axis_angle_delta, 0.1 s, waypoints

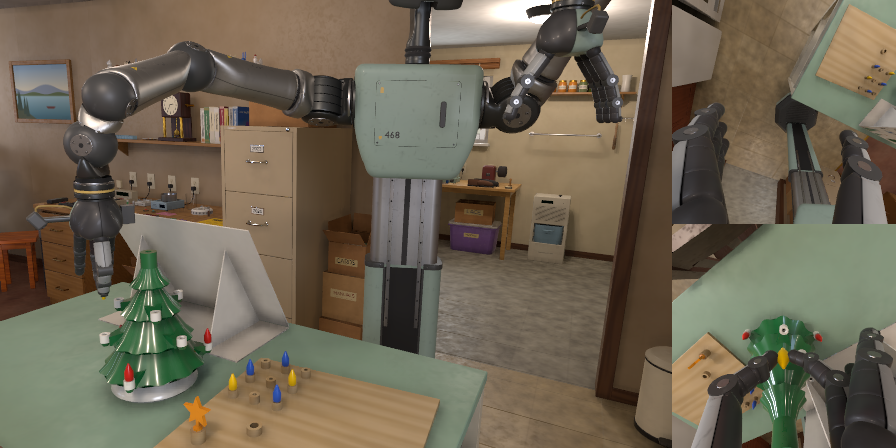R 584 -543 201, -3 -2 -100, -77 -64 3, 9, tips 0 -15 145, 23 89 140, 0 11 146, -23 80 144. L 511 194 502, 0 0 -100, 0 -100 0, 126, tips 0 76 145, 23 -74 147, 0 -74 147, -23 -74 147. Base. Camera 1304 -83 471, -98 -9 -20, -9 100 2

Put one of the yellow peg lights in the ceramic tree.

right position: 0.0 -0.3 -2.4; rotation: -0.26 -0.08 0.96 1.6; gripper: 0.0; thumb: 0.0 0.7 -0.3; index: 0.0 0.0 0.0; middle: 0.0 -1.3 -0.5; ring: 0.0 -0.2 0.1
left position: 0.0 0.1 0.0; rotation: -0.85 -0.49 -0.19 0.1
base: 0.0 0.0 0.1
